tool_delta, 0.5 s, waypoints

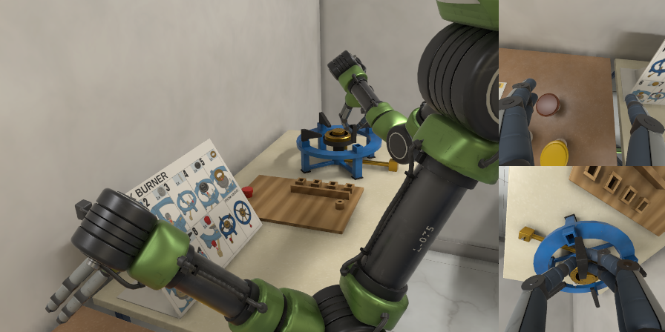R 303 530 1444, -11 96 26, -99 -8 -12, 8, tips 0 -13 145, 12 12 146, -12 12 147. L -276 433 581, -59 74 31, 47 0 88, 126, tips 0 75 145, 12 -74 147, -12 -74 147. Base. Camera 719, -3 41 91, 100 8 0

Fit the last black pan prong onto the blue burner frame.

R500486503496508478492t500517492i500485493m500484492 L500500500 B500500500
